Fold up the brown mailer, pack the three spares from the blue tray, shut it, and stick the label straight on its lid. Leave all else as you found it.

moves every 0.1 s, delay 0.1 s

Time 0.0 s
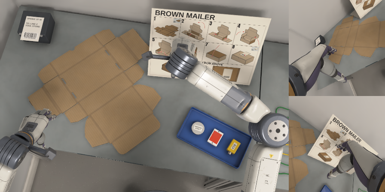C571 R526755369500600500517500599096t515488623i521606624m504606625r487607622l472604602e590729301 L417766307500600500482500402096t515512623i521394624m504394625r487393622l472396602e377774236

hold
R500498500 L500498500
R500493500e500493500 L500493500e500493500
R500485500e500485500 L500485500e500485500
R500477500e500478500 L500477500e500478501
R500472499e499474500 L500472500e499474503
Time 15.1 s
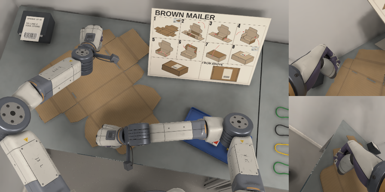C571 R463801304489599501402489514000t521544580i517548625m506544574r490540566l478538560e574764308 L455774400503594535492535407000t521456580i517452625m506456575r490460566l478462560e411699300

L470485498502496504500
L458479495503495505500
L447474491503493506500
L437470486503492507500e473486469
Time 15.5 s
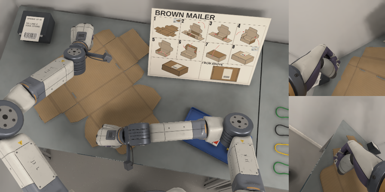C571 R463801304489599501402489514000t521544580i517548625m506544574r490540566l478538560e574764308 L443768400496593538495537407000t521456580i517452625m506456575r490460566l478462560e405694293

L430468481503490508500e469488462
L428469474502490507500e467491457
L428473467501489506500e466495452
L430478460500489505500e466500448
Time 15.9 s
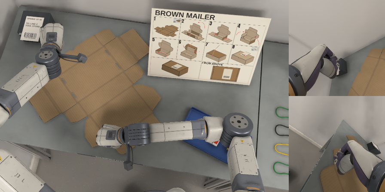C571 R463801304489599501402489514000t521544580i517548625m506544574r490540566l478538560e574764308 L411754389481590539505541409000t521456580i517452625m506456575r490460566l478462560e391690277

L436485455499490503500e467508446
L445492452498492501500e469516445
L456501452497493499500e471525446
L470508454497495498500
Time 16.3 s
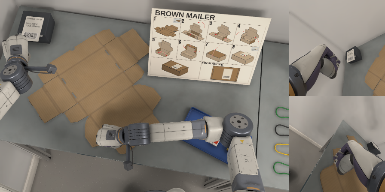C571 R463801304489599501402489514000t521544580i517548625m506544574r490540566l478538560e574764308 L390750373475590536514540409000t521456580i517452625m506456575r490460566l478462560e378697255

L485515459496498496500
L500519464496501495500
L513520471496504494500
L524519478497507493500
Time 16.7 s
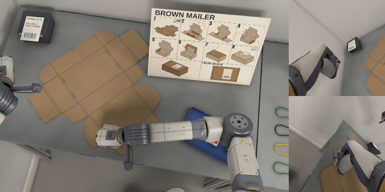C571 R463801304489599501402489514000t521544580i517548625m506544574r490540566l478538560e574764308 L385756357479593531518535408000t521456580i517452625m506456575r490460566l478462560e372714240

Re499500500 L533518484498509493500e497550488
L539514489499511494500e500548494
L543509493500512495500e503544501
L543505496500512496500e505539507
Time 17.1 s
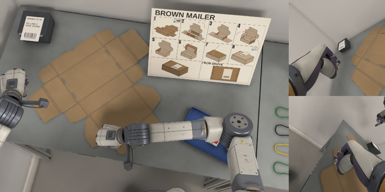C571 R463801304489599501402489514000t521544580i517548625m506544574r490540566l478538560e574764308 L401763351493595531506532405000t521456580i517452625m506456575r490460566l478462560e371734237

L542502497501512496500e506534508
L537499498502511497500e506527508
L530499499502509498500e506521509
L522498499501507499500e504514507
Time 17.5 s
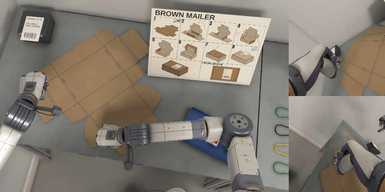C571 R463801304489599501402489514000t521544580i517548625m506544574r490540566l478538560e574764308 L417763350501594534493534406000t521456580i517452625m506456575r490460566l478462560e374745241

L514498500500504499500
L506499500500502499500
hold
hold
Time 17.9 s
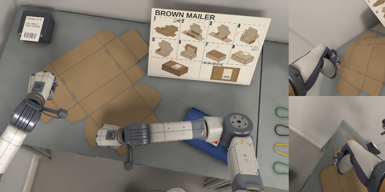C571 R463801304489599501402489514000t521544580i517548625m506544574r490540566l478538560e574764308 L421763350504594534490534406000t521456580i517452625m506456575r490460566l478462560e374747242

hold
L500500500
L503502506e505513508
L512506521501500500500e515531527
